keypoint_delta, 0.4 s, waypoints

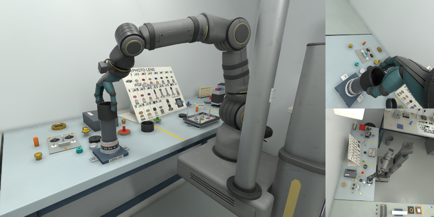R -172 143 531, 0 100 2, -77 -1 64, 53, tips 14 6 104, 20 71 105, 6 72 105. Base. Camera 314, 0 27 96, 100 -2 0

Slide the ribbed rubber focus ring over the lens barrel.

R500505500489499509511499491t500503500i500499500m500499500 B500500500
